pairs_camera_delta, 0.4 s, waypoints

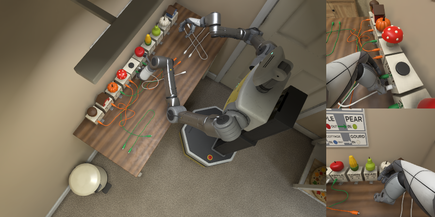R 138 -507 1562, -48 55 68, -61 -77 20, 40, tips 14 23 134, 25 79 135, 6 79 135, -11 80 131. L -163 -252 1597, -33 -27 90, 51 -86 -7, 4, tips 17 -35 122, 18 -66 124, 7 -46 77, -11 -43 70. Base. Camera 1513, 6 -29 -96

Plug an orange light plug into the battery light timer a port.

R: position x=+0 y=+0 z=+0 grip=-1 thumb thumb_x=+0 thumb_y=+0 thumb_z=+0 index index_x=+0 index_y=+0 index_z=+0 middle middle_x=+0 middle_y=+0 middle_z=+0 ring ring_x=+0 ring_y=+0 ring_z=+0 | L: position x=+39 y=-8 z=-16 rotation rx=-2.8 ry=+2.3 rz=+13.8 grip=-1 thumb thumb_x=+0 thumb_y=+0 thumb_z=+0 index index_x=+0 index_y=+0 index_z=+1 middle middle_x=+0 middle_y=-1 middle_z=+3 ring ring_x=+0 ring_y=+0 ring_z=+2 | base forward=+0 left=+0 turn_left=+0.0
